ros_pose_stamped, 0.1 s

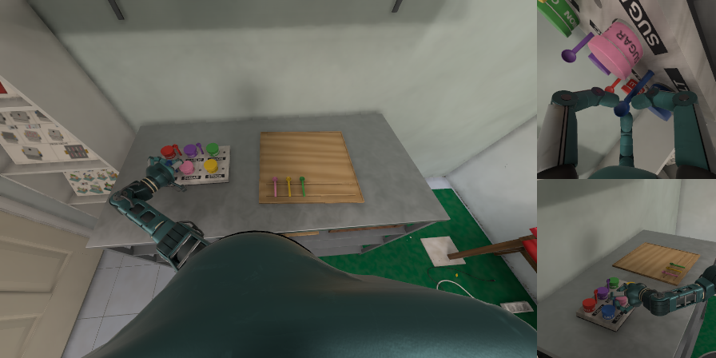R 642 292 88, 89 -6 -46, -7 96 -26, 22, tips 0 -20 136, 14 8 134, -18 10 136. Base. Camera 98 -14 689, 53 -11 -84, -21 -98 0
pose: {position: {x: 0.6418, y: 0.2922, z: 0.0880}, orientation: {x: -0.101, y: 0.847, z: -0.095, w: 0.513}}
gripper: {position: 0.0218}
thumb: {thumb_x: 0.0000, thumb_y: -0.0203, thumb_z: 0.1362}
index: {index_x: 0.0144, index_y: 0.0083, index_z: 0.1341}
middle: {middle_x: -0.0179, middle_y: 0.0103, middle_z: 0.1359}
base: {forward: 0.0000, left: 0.0000, turn_left: 0.000}

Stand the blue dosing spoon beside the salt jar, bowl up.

pose: {position: {x: 0.6415, y: 0.2920, z: 0.0838}, orientation: {x: -0.103, y: 0.849, z: -0.096, w: 0.510}}
gripper: {position: 0.0206}
index: {index_x: 0.0149, index_y: 0.0085, index_z: 0.1339}
middle: {middle_x: -0.0179, middle_y: 0.0099, middle_z: 0.1360}
